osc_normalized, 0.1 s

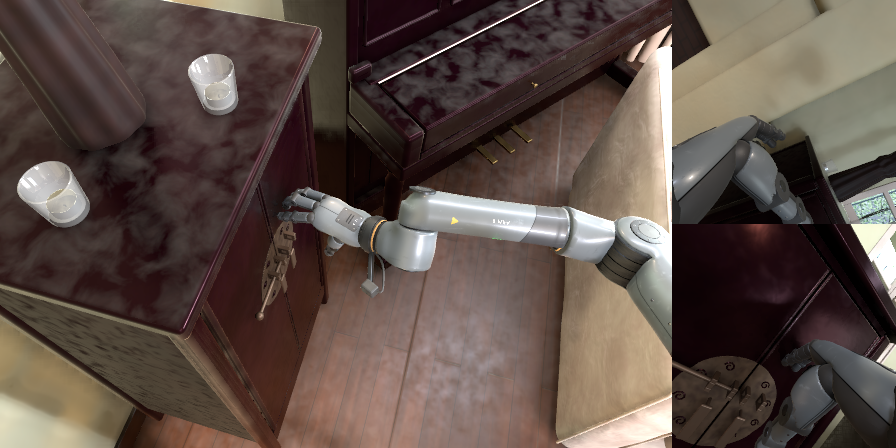R 719 -443 916, 57 -15 -81, 78 -22 59, 96, tips 17 -13 122, 29 103 125, 6 107 125, -18 107 121. L 533 63 1153, 58 -80 16, -82 -55 16, 96, tips 17 13 122, 29 -106 124, 6 -107 125, -18 -107 121. Camera 523 3 1735, 16 -49 -86, -96 -27 -2

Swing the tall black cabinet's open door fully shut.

[0.000, -0.002, -0.001, 0.000, 0.000, 0.000, -1.00, 0.000, 0.000, 0.000, 0.003, 0.006, -0.002, 0.000, 0.000, 0.000, 0.000, 0.000, 0.000, 0.000, 0.003, 0.000, 0.000, 0.000, 0.000, -1.00, 0.000, 0.000, 0.000, 0.000, 0.000, 0.000, 0.000, 0.000, 0.000, 0.000, 0.000, 0.000]
